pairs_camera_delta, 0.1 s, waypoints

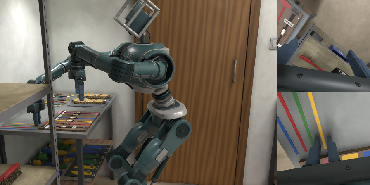R -553 165 1604, 0 97 25, 14 -25 96, 15. L -269 10 1335, 0 97 26, 34 24 -91, 110. Base. Camera 582, 0 -97 -26

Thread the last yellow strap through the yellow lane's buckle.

R: position x=+0 y=+2 z=+1 grip=-8 | L: position x=+0 y=+0 z=+0 | base forward=+0 left=-1 turn_left=+0.1
